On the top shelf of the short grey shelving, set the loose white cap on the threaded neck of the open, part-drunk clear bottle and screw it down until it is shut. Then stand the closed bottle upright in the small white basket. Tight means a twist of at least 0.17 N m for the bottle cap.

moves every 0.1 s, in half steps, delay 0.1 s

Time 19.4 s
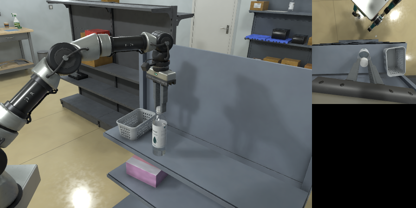C525 R506614481501600500445500584029e429550437

R498522501498646501500
R498526501501646502500
R498528501501646502500
R498532501501646502500
R498534501500646503500e488516526
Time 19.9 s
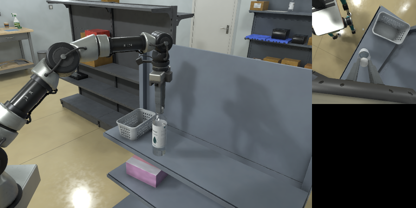C525 R506614481501600500552499585030e427552441

R498534501500646503500
R498534501500646503500
R498534501500648503500
R498534501501644504500
R501534504500624503500
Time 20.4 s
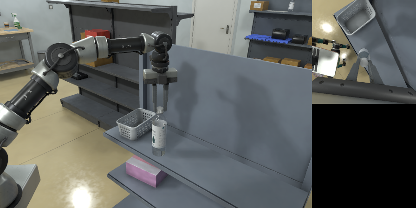C525 R506615480501600500600499500030e426554445

R503532503500598503500
R501532502498562501500
hold
R501530502498514501500
hold
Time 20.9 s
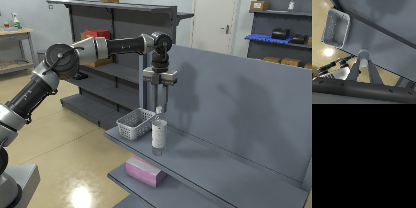C525 R506615481501600501591499458030e425554446

hold
hold
R500516500
R500502500498502501521
R500500500
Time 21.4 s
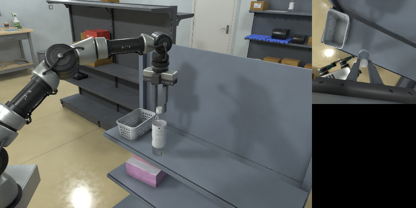C525 R506615480500600500590500457037e425555446

R500496500
R499492498500500500500
hold
hold
hold
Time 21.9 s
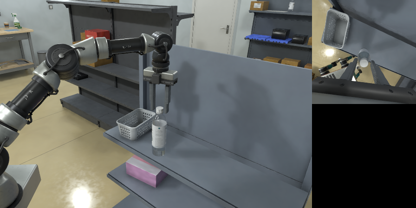C525 R506615480500600500590500456050e425555446

R503498503512504495500e476480500
R505496509525506486500
R505494512544512475500
R506492513557516469500
R505494509565518462500
R505496503568520459500
